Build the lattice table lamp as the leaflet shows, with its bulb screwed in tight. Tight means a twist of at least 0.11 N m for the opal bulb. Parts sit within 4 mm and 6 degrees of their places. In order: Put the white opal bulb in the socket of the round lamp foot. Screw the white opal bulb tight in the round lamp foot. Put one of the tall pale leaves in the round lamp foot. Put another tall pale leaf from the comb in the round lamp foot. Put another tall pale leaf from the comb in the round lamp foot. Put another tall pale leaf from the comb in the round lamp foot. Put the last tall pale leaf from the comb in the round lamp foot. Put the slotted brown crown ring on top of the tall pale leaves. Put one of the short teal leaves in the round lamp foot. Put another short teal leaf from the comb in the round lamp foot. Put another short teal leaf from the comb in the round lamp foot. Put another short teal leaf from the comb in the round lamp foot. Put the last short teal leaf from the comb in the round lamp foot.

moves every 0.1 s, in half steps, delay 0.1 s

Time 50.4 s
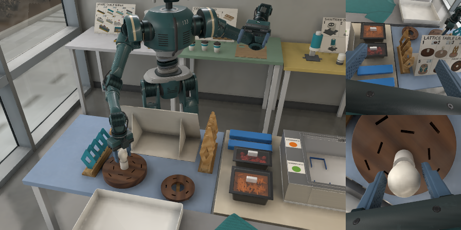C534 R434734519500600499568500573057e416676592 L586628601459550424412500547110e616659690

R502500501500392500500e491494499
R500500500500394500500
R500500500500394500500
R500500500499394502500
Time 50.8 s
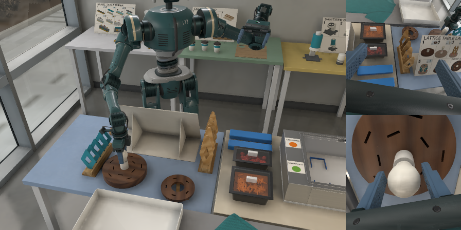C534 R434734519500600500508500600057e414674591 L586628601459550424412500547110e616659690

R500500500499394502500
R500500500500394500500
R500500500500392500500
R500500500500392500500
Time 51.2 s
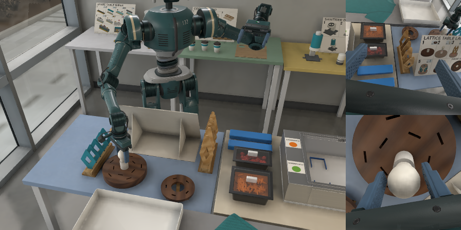C534 R434734519500600499429501570057e412672590 L586628601459550424412500547110e616659690

R500500500500394500500
R500500500500396500500e497496498
R500500500500394500500
R500500500500392500500
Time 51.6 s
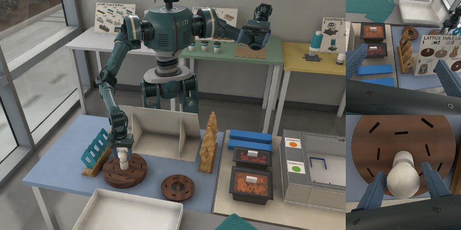C534 R434735519500600499400500509057e410670590 L586628601459550424412500547110e616659690

R498500499500394500500
R500500500500394500500
R502500501500392500500
R500500500499394502500
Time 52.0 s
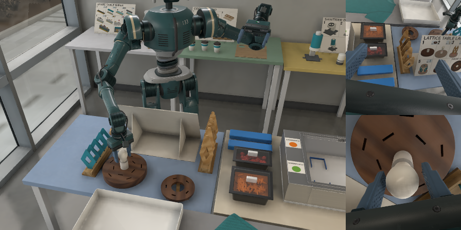C534 R434735518500600499430500428057e409668589 L586628601459550424412500547110e616659690

R500500500499394502500
R500500500500394500500
R500500500500396500500
R500500500500394500500e500498500
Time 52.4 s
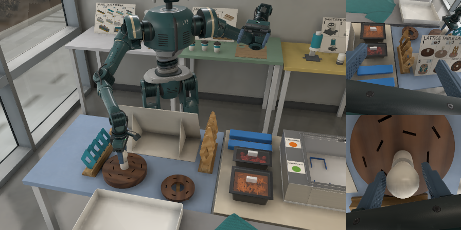C534 R434735518500600499501499400057e408666588 L586628601459550424412500547110e616659690

R500500500502392501500
R499500502502392501500
R500500500500394500500
R500500500500392500500
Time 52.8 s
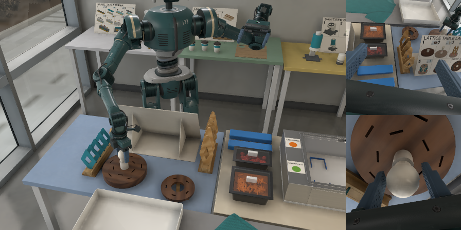C534 R434735519500600500571500430057e408664588 L586628601459550424412500547110e616659690

R500500500500400500500
R500500500500438500500
R500500500500478500500
hold
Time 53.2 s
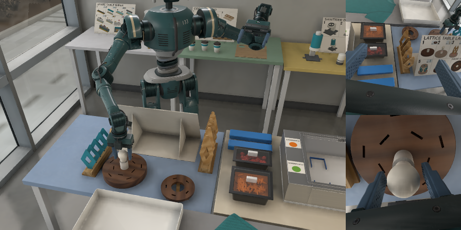C534 R434735519500600499599500487057e407663587 L586628601459550424412500547110e616659690

R500500500500500500460
R500500500500502500460
R500500500500500500460
R500500500500500500460
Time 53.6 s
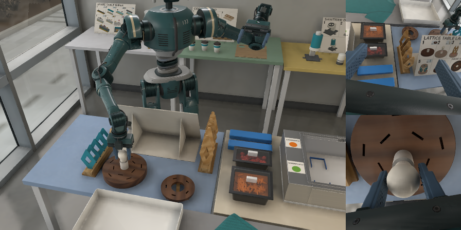C534 R434735519500600499600500490045e407663587 L586628601459550424412500547110e616659690

R500500500500500500490
R500500500500500500490
R500500500500500500490
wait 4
R500500500500544500500
R500500500500588500500
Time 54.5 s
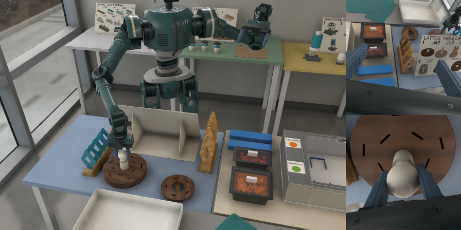C534 R434735519500600499600500490043e407663587 L586628601459550424412500547110e616659690

R500500500500606500500
R500500500500608500500
R500500500500606500500e504514505
R500500500500608500500
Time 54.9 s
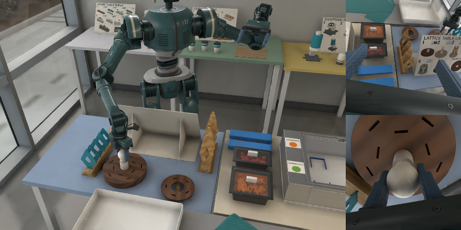C534 R434735519500600499570500428043e407664587 L586628601459550424412500547110e616659690

R500500500500606500500
R500500500498608499500
R501500498498608499500
R501500498500608500500
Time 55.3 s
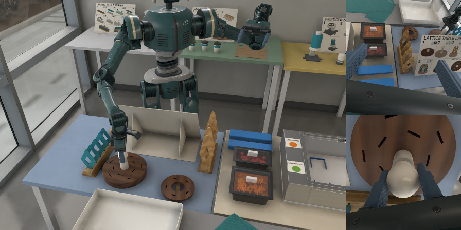C534 R434735519500600499497499400043e408666588 L586628601459550424412500547110e616659690

R501500498498608499500
R501500498498608499500
R500500497498608499500
R500500497498606499500e508512506
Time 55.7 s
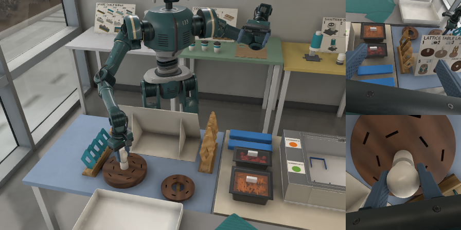C534 R434735519500600500426500432043e409668589 L586628601459550424412500547110e616659690

R500500497498608499500
R500500497498608499500
R500500497498608499500
R500500497498608499500
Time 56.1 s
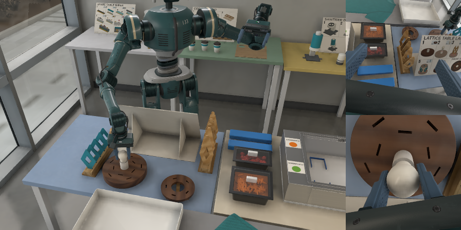C534 R434735519500600500400500504043e410670590 L586628601459550424412500547110e616659690

R500500497498608499500
R500500497498608499500
R498500496498608499500e511514505
R498500496498608499500
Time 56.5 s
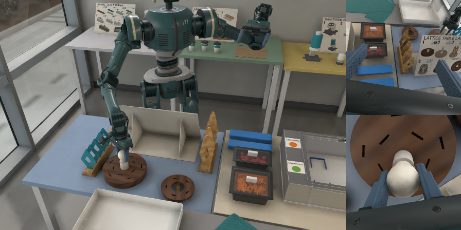C534 R434735519500600500433500574043e412672590 L586628601459550424412500547110e616659690

R498498496498608499500
R498498496498604499500
R498498496498578499500
R497498498498550499500
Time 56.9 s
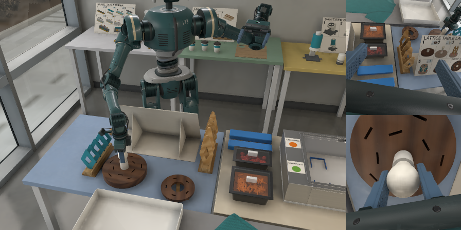C534 R435735519500600500506500600043e414674591 L586628601459550424412500547110e616659690

R497498498497536500500
R497498498499534502500
R497498498500534500500
R497498498499532502500
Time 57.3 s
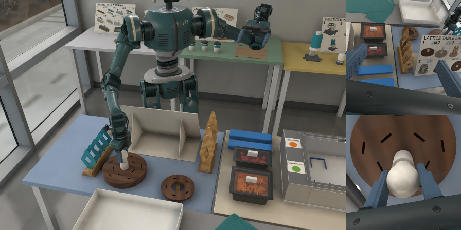C534 R435735519500600500534500594043e415675591 L586628601459550424412500547110e616659690

R498498499499522502500
hold
hold
R497498498499500502517
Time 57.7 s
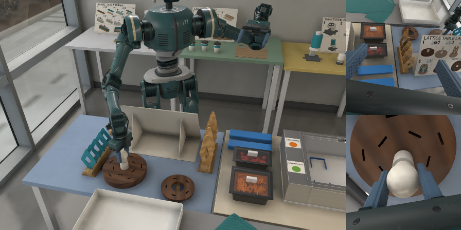C534 R435735519500600500551500586043e416675592 L586628601459550424412500547110e616659690

hold
hold
R502502501500500500500
R502502501500492500500
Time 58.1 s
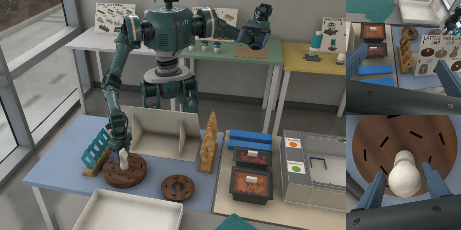C534 R434735518500600499551501586060e415675591 L586628601459550424412500547110e616659690

R502500501500456500500
R500500500500418500500
R500500500500398500500e492496497
R500500500500394500500
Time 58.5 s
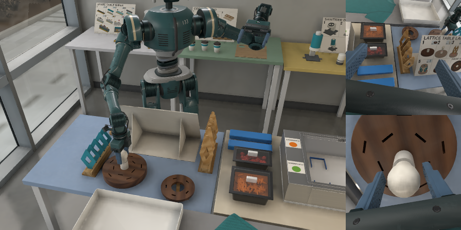C534 R434735519500600499522501597060e414674591 L586628601459550424412500547110e616659690

R500500500500394500500
R500498500500394500500
R500500500500394500500
R500500500500394500500
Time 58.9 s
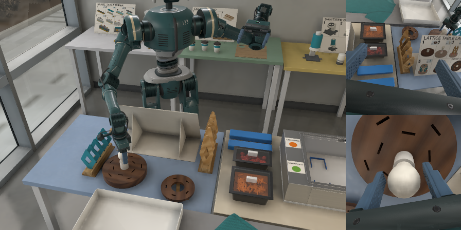C534 R434735519500600499447501585060e412673591 L586628601459550424412500547110e616659690

R500500500500396500500
R500496500500400500500
R500476500500436500500
R500452500
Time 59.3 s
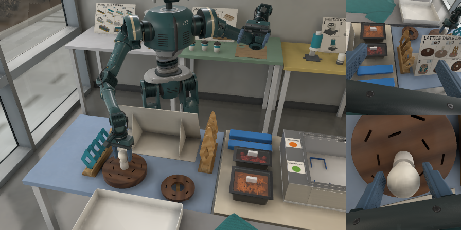C534 R434735519500600499403500524060e410670590 L586628601459550424412500547110e616659690

R500440500500496500500e486488500
R504440501500498500500e491490499
R514454500497494500500
R530468499493488500500
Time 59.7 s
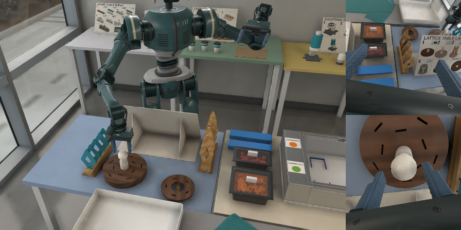C534 R435724519500600499401500513060e407668589 L586628601459550424412500547110e616659690

R549478500490480500500
R562480499487472501500
R572482499486468500500
R572484499484468498500
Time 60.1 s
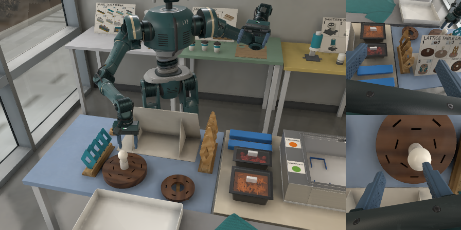C534 R444718519500600492400500499060e408667589 L586628601459550424412500547110e616659690

R573486500483466496500
R575486501485466494494
R573486500486468495500
R576484500485466494487
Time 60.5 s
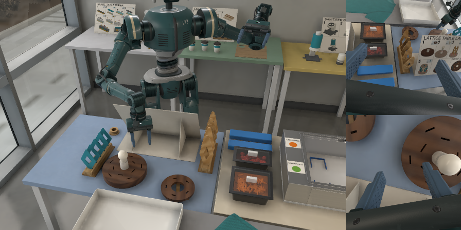C534 R460714519506598481403501475060e411668589 L586628601459550424412500547110e616659690

R576484500486466492500
R575484501486466492492
R575482501487468491500
R574482503487468491493
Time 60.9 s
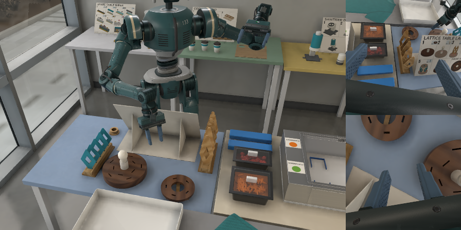C534 R474711518515595474411501454043e415669587 L586628601459550424412500547110e616659690

R575482501488466489500
R577482503489466488494
R577482503489468488500
R575482504489466488500e535504495
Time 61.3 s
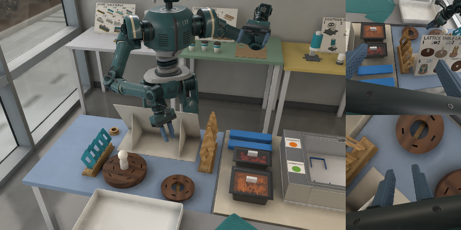C534 R492707519530591471427502431026e421669586 L586628601459550424412500547110e616659690

R575480504492466487497
R575480504492466487500
R575478504490466486500
R574480506493468485500
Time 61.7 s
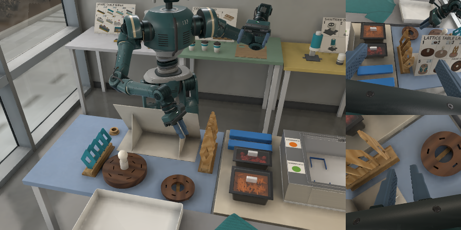C534 R506703520543586474444503417023e429668584 L586628601459550424412500547110e616659690

R574480506496468485500
R570484505495470487500
R555494505495476489500
R542500503499482492500
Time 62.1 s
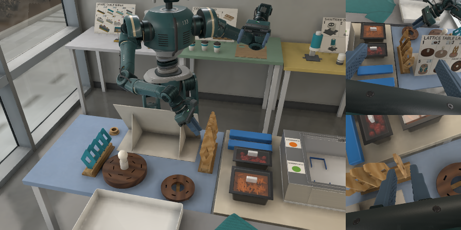C534 R524699521559579483469503405023e439666583 L586628601459550424412500547110e616659690

R523504502499490494500
hold
hold
hold
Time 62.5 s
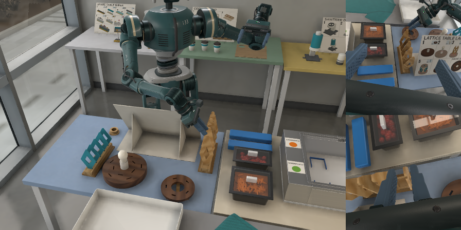C534 R530699522563576487477503403023e443665583 L586628601459550424412500547110e616659690

R506520499
R513542499503500500500
R517556500
R517554497
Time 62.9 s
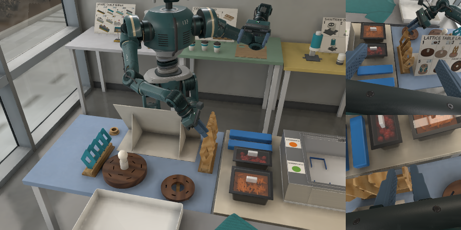C534 R531704521563576488477503403023e445666584 L586628601459550424412500547110e616659690

R514546498
R508534499
R503518500
hold
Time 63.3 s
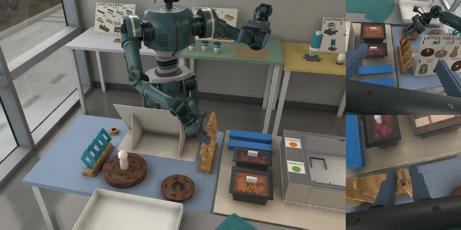C534 R534713521564576488477504403023e451667585 L586628601459550424412500547110e616659690

hold
R500500500500502500477
hold
hold
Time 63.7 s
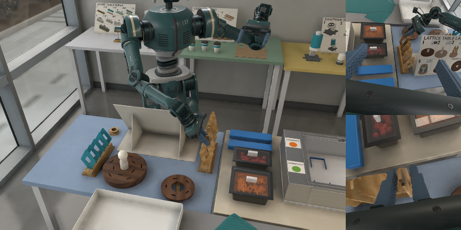C534 R534714521563576488477504403018e451667585 L586628601459550424412500547110e616659690

hold
hold
hold
R501476498
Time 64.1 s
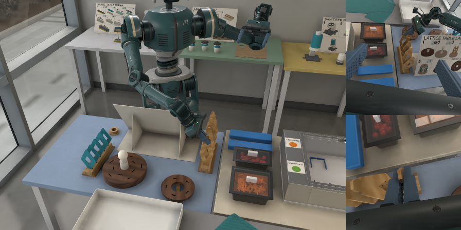C534 R534714521563576488476504403004e451667585 L586628601459550424412500547110e616659690

R498454499
R487454498500502500500
R469470492500508500500
R443480487500516500500e444518502
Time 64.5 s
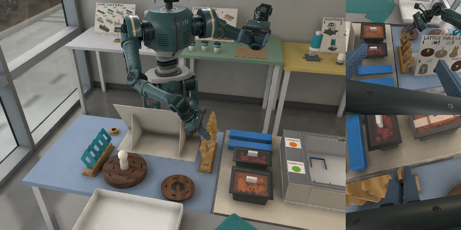C534 R534708521563576487476504403004e448666584 L586628601459550424412500547110e616659690

R419486482500522500500
R401492477498528499500
R392494475498530499500
R391498474500532497500
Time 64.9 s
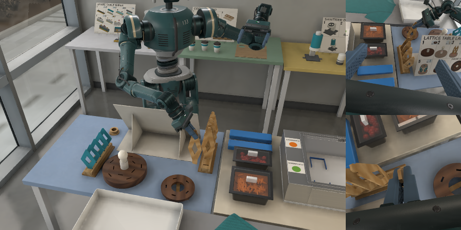C534 R517704517561576477461503408004e433670585 L586628601459550424412500547110e616659690

R391498474500532497500
R390498476500530500500
R388496475500532500500
R389496473498532499500e438504525
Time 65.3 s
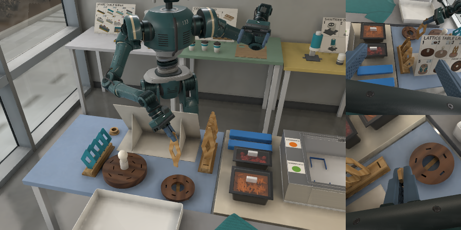C534 R496703512556575464443503418004e415672589 L586628601459550424412500547110e616659690

R388496475497532500500
R390496476499530502500
R390494476500530500500
R388494475498532499500
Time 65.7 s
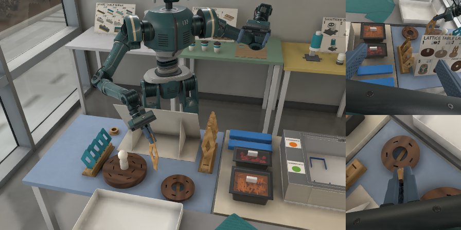C534 R469702506544575450424502436004e402672595 L586628601459550424412500547110e616659690

R387494476497532500500
R388494482499532502500
R390496489500534503500
R403502505500534503500
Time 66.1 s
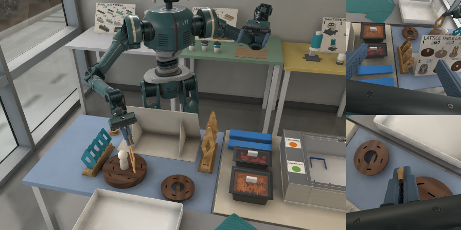C534 R448701502533574442412502452004e392669600 L586628601459550424412500547110e616659690

R420506520500530503500
R435512540502530501500
R448514554503530502500
R465520553505526503500
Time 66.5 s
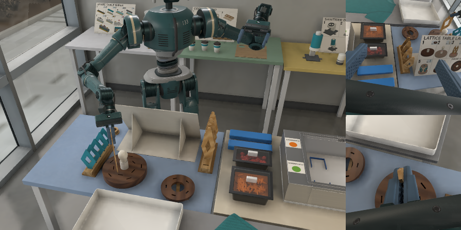C534 R429701504517575436403501475004e383667607 L586628601459550424412500547110e616659690

R477520543503520502500
R490516525
R497506508
hold
